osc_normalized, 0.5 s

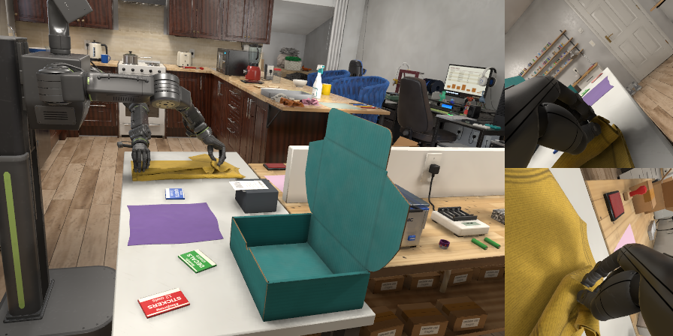R 602 -10 824, 1 -41 -91, 98 20 -8, 0, tips 16 41 101, 18 52 106, 1 43 103, -11 41 103, -23 42 92. L 296 -54 815, 0 -57 -82, 0 82 -57, 0, tips 15 -40 101, 17 -52 106, 4 -48 105, -10 -42 102, -23 -44 92. Base. Camera 296 -1446 1302, 29 90 -31, 96 -27 9

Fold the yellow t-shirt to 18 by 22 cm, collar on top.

[-0.002, -0.013, -0.006, 0.000, 0.000, 0.000, 1.00, 0.000, 0.000, 0.000, 0.000, 0.000, 0.000, 0.000, 0.000, 0.000, 0.000, 0.000, 0.000, 0.000, 0.000, 0.000, -0.005, -0.013, 0.003, 0.000, 0.000, 0.000, 1.00, 0.000, 0.000, 0.000, -0.001, 0.007, -0.005, 0.000, 0.000, 0.000, 0.000, 0.000, 0.000, 0.000, 0.000, 0.000, 0.000, 0.000, 0.000]
